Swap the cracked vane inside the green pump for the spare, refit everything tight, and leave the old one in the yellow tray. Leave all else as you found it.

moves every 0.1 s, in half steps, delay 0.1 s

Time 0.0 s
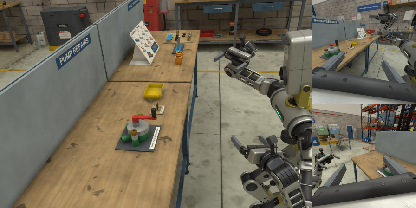C531 R570627540429507430430480569110e604673630 L573664453475507597595523523110e617725406

hold
R500496500 L500496500
R500484500e500484500 L500484500e500484500
R500470500e500468500 L500470500e500468502
R500456500e500456500 L500456500e500456500
R500448500e498450498 L500448500e498450496
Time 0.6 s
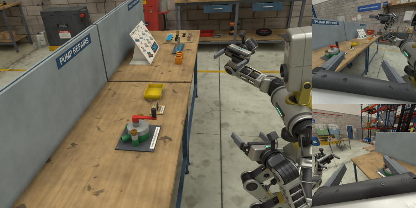C531 R570622540429507430430480569110e604670630 L573659453475507597595523523110e617721405

R500448500e498452496 L500448500e498450496
R500454500e498456498 L500454500e498454498
R500460500e500460500 L500460500e500460500
R500462500e500462500 L500462500e502462502
R500458500e500458500 L500458500e500458500
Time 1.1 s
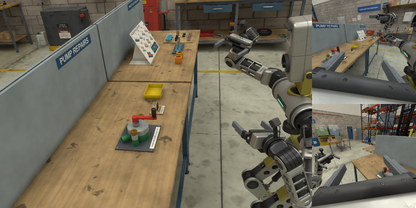C531 R570608540429507430430480569110e604655629 L573645453475507597595523523110e616707405

R500458500e500458500 L500458500e500458500
R500462500e502460502 L500462500e500462502
R500470500e504466504 L500470500e504470506
R500484500e504480504 L500484500e504482506
hold
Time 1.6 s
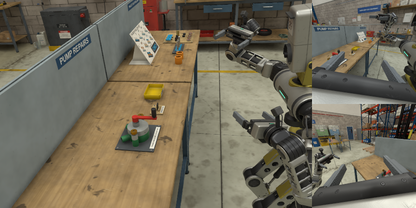C531 R570599540429507430430480569110e604646630 L573636453475507597595523523110e617698406

hold
hold
hold
hold
B504500502
B515500506
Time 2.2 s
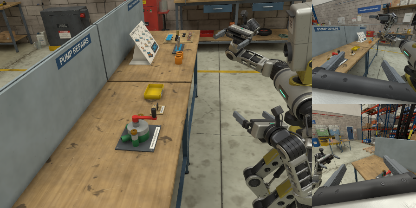C531 R570599540429507430430480569110e604646630 L573636453475507597595523523110e616698406

B529500512
B541501517
B551501521
B558501524
B562501526
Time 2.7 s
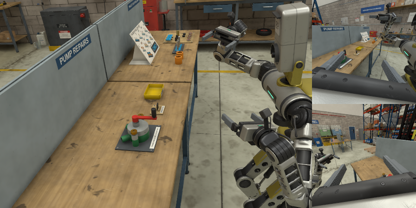C531 R549599536433507426427480565110e574646627 L557636449470507595593523528110e601698404

B562502526
L502500498 B559502525
B554501522
B545500519
L500500502 B534500514
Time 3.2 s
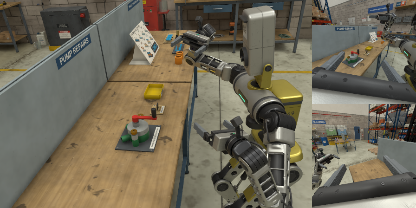C531 R515599526440507420421480558110e534646619 L531636440461507592590523536110e581698400

B522501509
hold
hold
hold
hold
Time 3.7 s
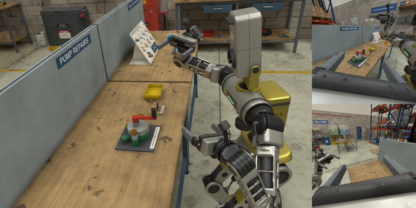C531 R508599523442507419420480556110e527646617 L526636437459507591589523538110e577698399

L498500500
hold
hold
hold
R495508508500504496500 L489504515496496496500
R491518515503508490494 L480510533495492492494
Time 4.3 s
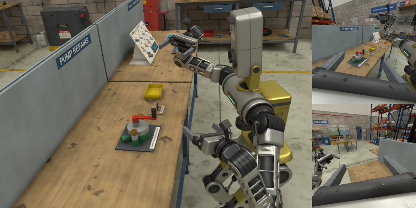C531 R508599523442507419420480556110e527646618 L525636438459507591589523539110e577697398

R486528525505514484500 L468514550491488485500
R484534531505518480495 L457518561487484481495
R479542539508520477500 L451520573486482479500
R477548544508522473494 L446522582484480475495
R477548544508524473500 L444524584484478475500e461430479
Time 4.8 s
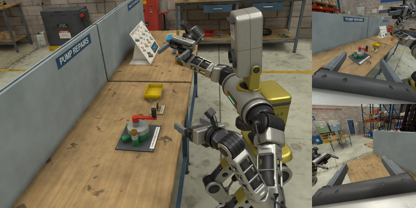C531 R504607530434520428425489566099e530646621 L516640452451522584587515547099e578691394

R479548545508524473495 L444524582484476475495e424444502
R477550546508524471500 L444524584484476475500e398450523
R479550547508524471494 L444524586482476475495e387450540
R479548547508524473500 L444524584482478475500
R479548545508524473495 L444522584484478475495
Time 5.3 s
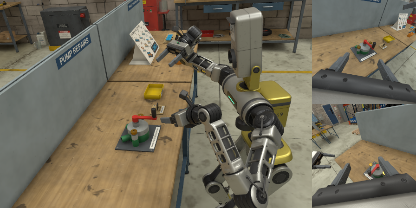C531 R498620543428543446441502581082e534646625 L501647475444547568578504562084e557675396

R481550545508524473500 L446524586484478473500
R481550545508522473495 L448524586482476473495
R481550547508522473500 L448524584482476475500
R483548547508524473494 L448522584482478475496
R483548545508524471500 L448522584484478475500
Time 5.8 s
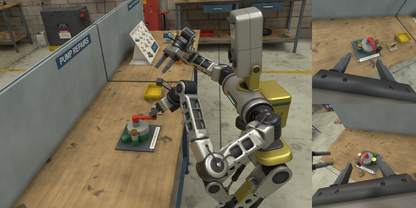C531 R492635556433566467463509593066e537647627 L486654500447572545562497578070e528659424

R483548545508524471495 L448522584484478475495
R483548545510524473500e504498502 L450522585482478475500
R485546545510524473495e510492507 L454520581484480477497
R487544545508524473500e513488509 L463516569485482481500
R485546545508524473495e512488507 L468512556489484483500
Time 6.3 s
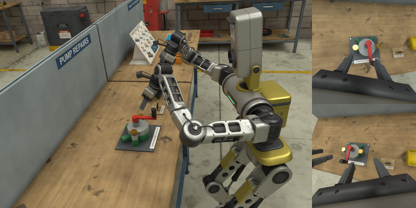C531 R488648569448584487488508599056e538646628 L473660522459588523545498589062e520647455

R485544543508524475500e508490505 L477508540493490487500
R487542541508522475497e504494502 L484506527495494492500
R490536533506518478500e502494500 L493504514
R492528527505514482500e500492498 L498502506500498500500
R493518520505510488500e500490498
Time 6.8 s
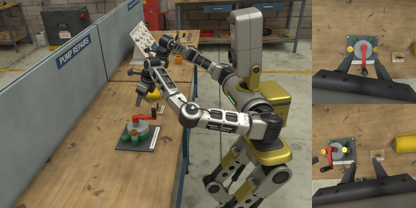C531 R484659580468595500509502600048e539644629 L468662530465593515539500592062e521643467

R495512514503508492500e502492500
R498506506
R500502502500502498497
R500500500500500500497
hold
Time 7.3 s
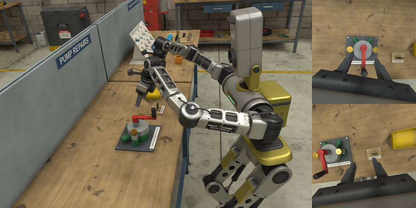C531 R484661582473596504514500599045e539643628 L468662530465592515538500592062e521643466

hold
hold
L494516502500500500496
L488534503500500500491
L479554507
L475566510500500500496
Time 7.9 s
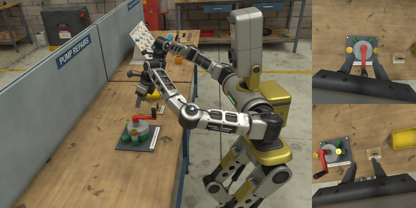C531 R484661582473596503514500599045e539643629 L466666530465592515538500592053e521646467

L473572510
L473570508
L475562508
L479552509
L483542507
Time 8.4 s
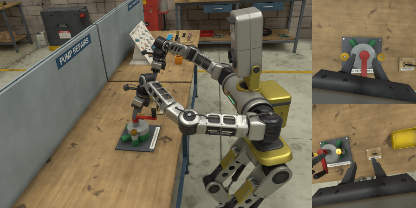C531 R484661582473596503514500599045e539643629 L459684533465593515538500592049e520654470

L488534505
L494518504
hold
hold
L500500500500500500460
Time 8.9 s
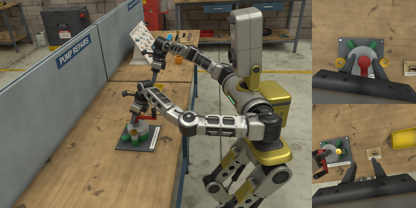C531 R484661582473596503514500599045e539643629 L457690534465593515538500592049e521656471

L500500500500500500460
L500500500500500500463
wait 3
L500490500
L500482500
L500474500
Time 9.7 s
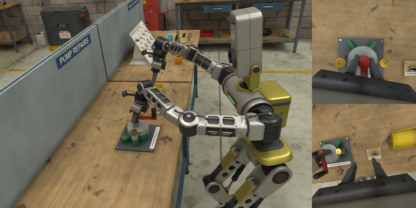C531 R483661582473596503514500599045e539643629 L457690534465593515538500592031e521656471

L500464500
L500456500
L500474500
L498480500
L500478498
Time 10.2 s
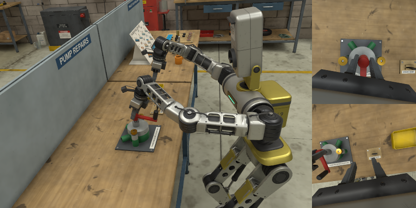C531 R484661582473596503514500599045e539643629 L457684534465593515538500592032e521653472

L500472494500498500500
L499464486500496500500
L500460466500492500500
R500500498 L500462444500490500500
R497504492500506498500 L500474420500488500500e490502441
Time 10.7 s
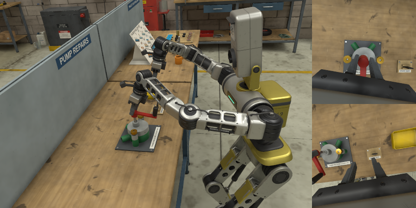C531 R484661582473596503514500599045e539643629 L457675529464592513534500594031e521648467

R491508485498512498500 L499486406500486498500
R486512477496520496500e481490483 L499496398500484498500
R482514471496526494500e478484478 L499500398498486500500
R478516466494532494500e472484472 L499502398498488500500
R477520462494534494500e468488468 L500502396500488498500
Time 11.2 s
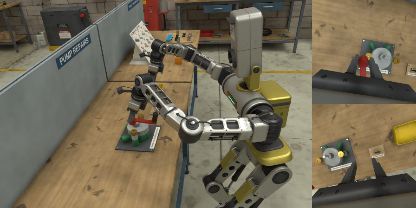C531 R480664576477597505530502595045e534640623 L457672503462592508522500597031e521651446

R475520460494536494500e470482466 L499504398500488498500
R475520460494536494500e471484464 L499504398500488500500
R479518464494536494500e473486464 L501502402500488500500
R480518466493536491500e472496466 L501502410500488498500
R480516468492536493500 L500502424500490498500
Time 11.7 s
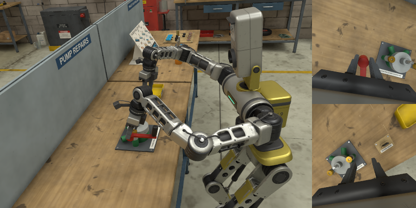C531 R474670566486599506560504580045e526637614 L456673475462592504511500599031e526654428

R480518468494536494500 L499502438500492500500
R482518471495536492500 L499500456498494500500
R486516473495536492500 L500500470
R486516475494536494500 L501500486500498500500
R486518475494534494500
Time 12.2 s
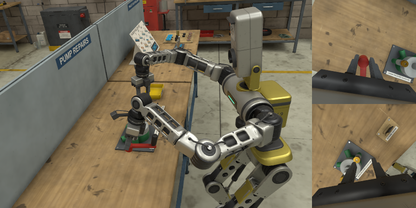C531 R469674558495600504584502554045e520638606 L456673462462593502506500600031e529655422

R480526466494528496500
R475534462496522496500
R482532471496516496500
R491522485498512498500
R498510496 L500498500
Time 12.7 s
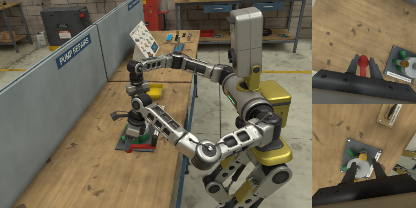C531 R464681550500600501594499534045e515641598 L456673462462592502505500600031e529655422

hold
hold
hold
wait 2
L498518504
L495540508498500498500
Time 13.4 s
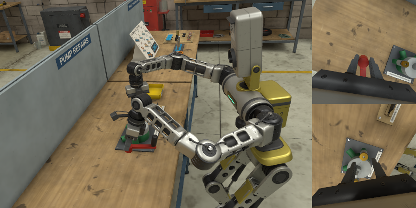C531 R464682550500600501594500533045e515641598 L456673462462592502505500600031e529656422

L491562509498500496500
L489576513498500496500
L491590513498500496500
L493596512496500496500
L496588506496500496500
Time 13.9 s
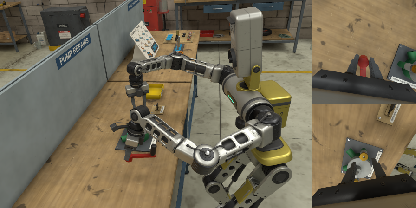C531 R464682550500600501594500533045e515641598 L454691465465593500505501600031e528663424

L498574502498500496500
L500554500
L502540500
L502530500
L500524500
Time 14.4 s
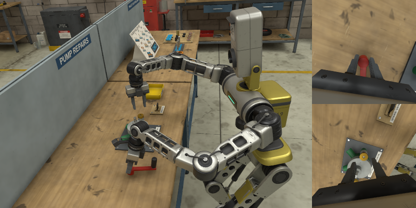C531 R464682550500600501594500533045e515641598 L453709466467594499505503600031e529671425

L500514500498500498500
hold
hold
L502500500500500500519
hold
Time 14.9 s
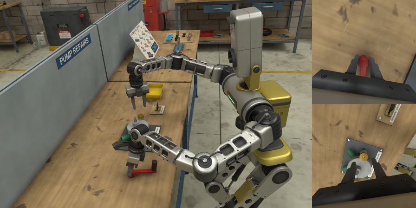C531 R464682550500600501594500533045e515641598 L453712466468595498505504600031e529672425

L500500498
hold
hold
hold
L500502500502500506500
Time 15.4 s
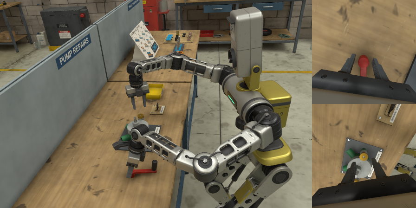C531 R464682550500600501594500533045e515641598 L453712466468595498505504600050e529672425

L502504500501500512500
L504504500501500518500
L506504500501500520500
L508506501502502522500
L506506500503502520500
